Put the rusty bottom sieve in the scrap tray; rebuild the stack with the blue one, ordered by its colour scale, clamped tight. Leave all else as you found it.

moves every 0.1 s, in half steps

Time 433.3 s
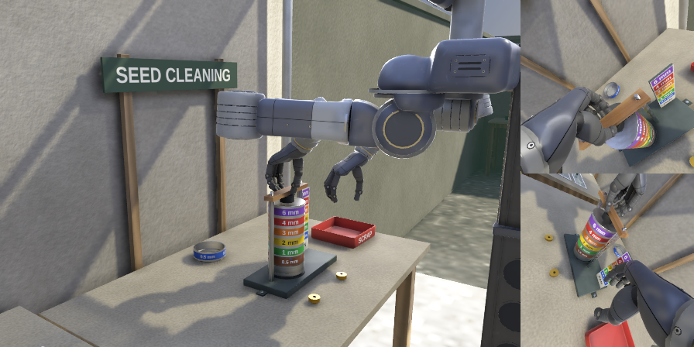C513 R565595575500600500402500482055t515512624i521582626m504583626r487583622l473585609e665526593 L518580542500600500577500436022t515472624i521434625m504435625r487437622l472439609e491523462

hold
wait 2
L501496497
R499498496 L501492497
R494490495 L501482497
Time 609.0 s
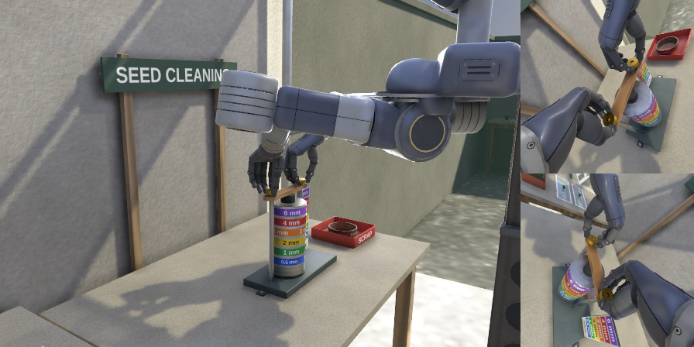C513 R529576557500600499404499472019t513529624i523560626m505567626r488556621l472557609e621524606 L507577527499600500525500403020t516469624i522433625m504436625r487440622l473438609e496515426

Rt500499500i500501500m500501500r500501500l500501500 L508498504500532500500
Rt500498500i500502500m501502500r500503500l500503500 L508498504499540498500
Rt500497500i500503500m501503500r500504500l500504500 L509498503499538498500
Rt500497500i499503500m500504500r500505500l500505500 L508498504502524499500
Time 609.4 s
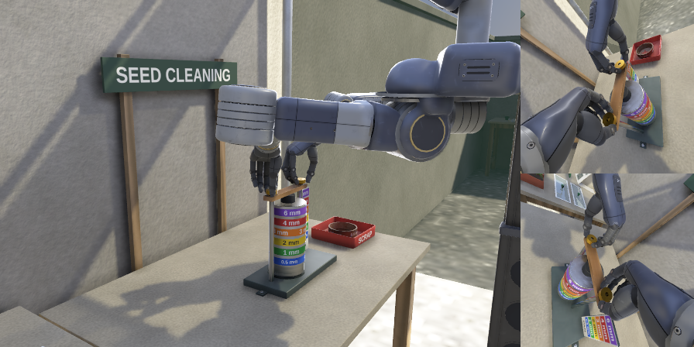C513 R529576557500600500404499473025t513526624i524563626m505569627r488559621l472560609e621524606 L507577527499600500503500400019t516469624i523434625m503436625r487440622l473438609e496520424

Rt501490500i500513499m500510499r500515500l500516500 L508498504i498518494
Rt502491500i499516498m499508499r500516500
Rt502494500i497513498m499504499r500513500l500512500 L508498504499502498500
Ri497503500l500506499
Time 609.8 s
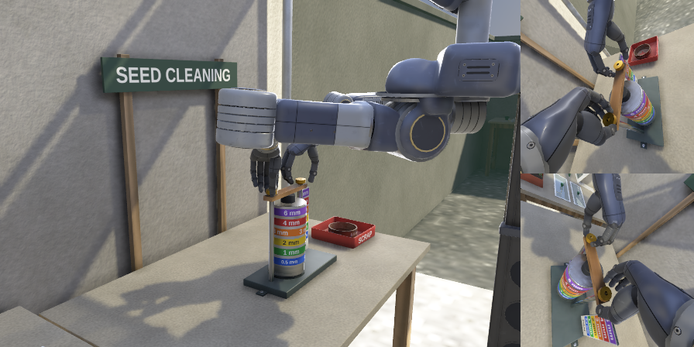C513 R529577558500600500404500473046t514517624i522579624m505577626r488576621l472576610e621523606 L507577527499600500499500400019t516469624i523435625m503436625r487440622l473438609e496521424

hold
R504498499500502500500i500497501 L508498504501506497500
R504494499500516500500 L508498504501518497500e497512507
R503488498500532500500 L509498503500532500500
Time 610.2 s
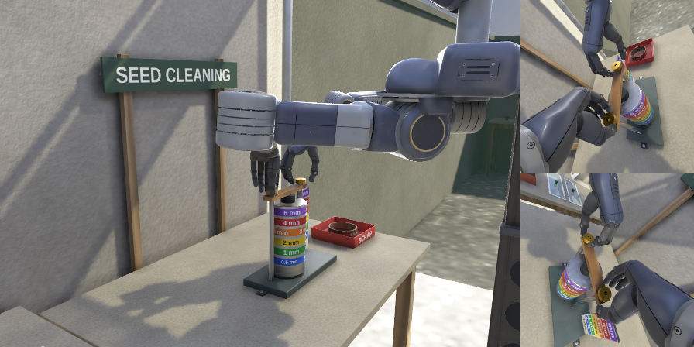C513 R529576558500600500402500481045t515517624i521577626m504577625r488576621l472579609e621522606 L507577527500600500491500400019t517469624i523435625m503436625r487440622l473438609e495521424

R502486499500538500500 L509498503500540500500
R503488501500538500500 L509498503501540497500
R503488501500538500500 L509498503501526497500
R503486501500540500500 L511498502499512498500t493471487i497517494
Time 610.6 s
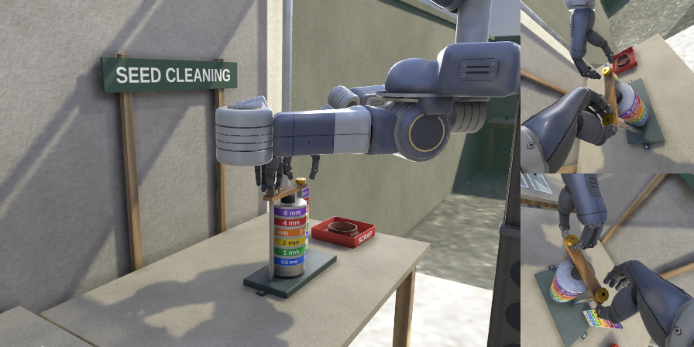C513 R529573558500600500401500510045t515517624i521576626m504577625r488576621l472579609e618517605 L508577527500600500470500405018t518469624i523436625m503435625r487440622l473438609e495527425

R502486499500540500500e471472493
R502488499500536500500
R500492500500522500500
Li499515495m501510496
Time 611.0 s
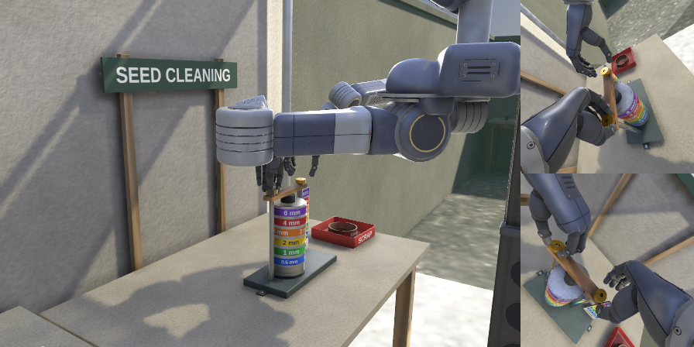C513 R529571557500600500405500531045t515517624i521576626m504577625r488576621l472579609e612513603 L508577526500600500469500405019t516469624i521436625m503434625r487440622l473438609e495528425

hold
R504500502
Lt496478491i499511496m501508497
R503494501 L503498505500496500500t498492498i500504499m500503499
R504484499 L503498505500494500500t500501500i500499500m500499500r500499500l500499500
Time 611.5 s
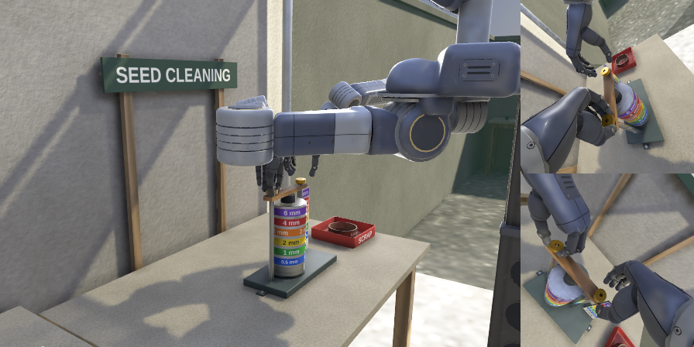C513 R529571558500600500405500531045t515517624i521576626m504577625r488576621l472579609e612513603 L508577527500600500470500404020t516470624i521436625m503435625r487440622l473438609e495527425

R514472503e512504504 L502498503t500501500i500497500m500497500r500497500l500497500
R527464508e527516508 L501498502t500502499i500496500m500496500r500496500l500496500
R553468514500496500500e558516511 L503492501t499502499i500495500m500495500r500495500l500495500
R578478522500492500500e587530511 L503482501t498512500i500488501m500489500r500487500l500486500
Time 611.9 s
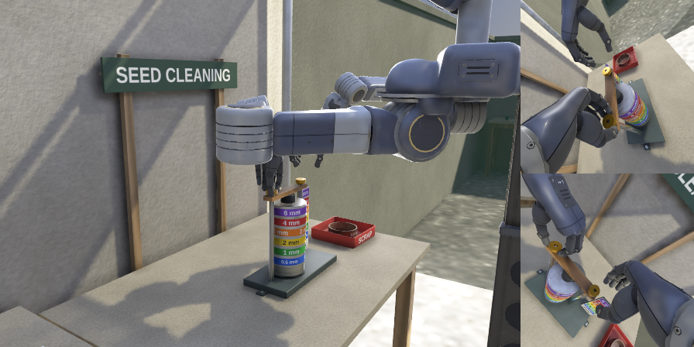C513 R535564560500600500405500530045t515517624i521576626m504577625r488577621l472579609e619514605 L508576527500600500472500404028t517474624i521432625m503431625r487436622l473434609e495527425

R591488523500492500500e603550510 L504468499t498516500i500488501m500489500r500487500l500484500
R595494525500492500500 L505458497500498500500t499512501r500487500l500487500e501476502
R592496525500490500500 L504454485500496500500t500504500e505470489
R592496525499490498500 L503456469500492500500m501499500
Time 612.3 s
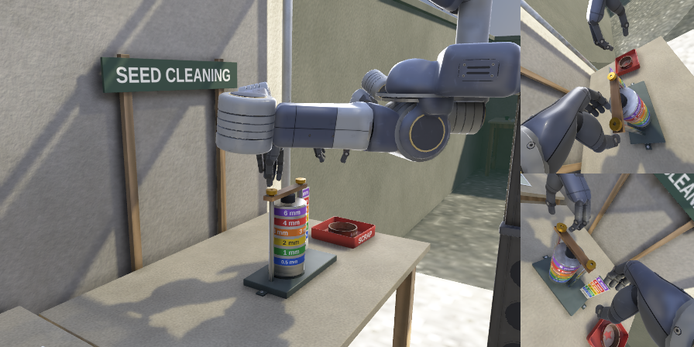C513 R554562565499600500403499523045t515517624i521576626m504577625r488577621l472579609e644523604 L508568526499600500473500404053t515488624i521421626m503420625r487421622l472418609e495522424

R588498522499492498500 L505468451500482500500
R580498521500494500500 L505480436499470498500
R565496517502494499500 L506490431499464498500
R547498512502494499500 L507496428500464500500
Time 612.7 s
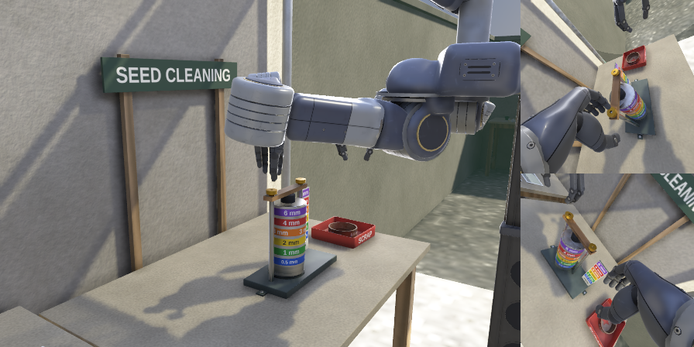C513 R571562570499600500402499518045t515517624i521576626m504577625r488577621l472579609e668533594 L509563514500600500493500400052t515487624i521421626m504420625r487420622l472417609e501517411

R525500505 L507498428500464500500e543506427
R508500502499500498500 L506498431500464500500e546506430
L504498432500464500500e555492431
L505498429500464500500e564484437
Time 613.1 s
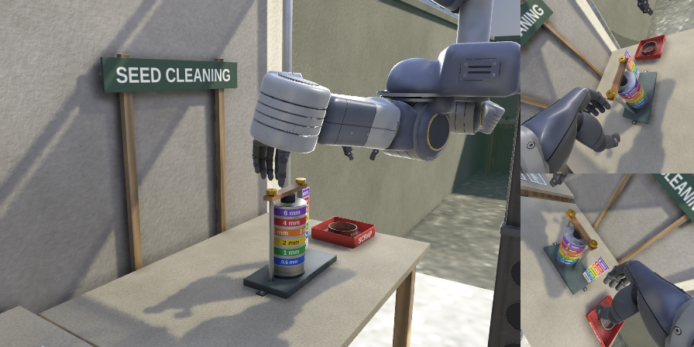C513 R574562571500600500401500517045t515517624i521576626m504577625r488577621l472579609e671535591 L510562499500600500520501402052t515487624i521421626m504420625r487420622l472417609e512516395

L509498428499464498500
R503498498 L508496429500466500500
L506498438500468500500
L506498448497474499500
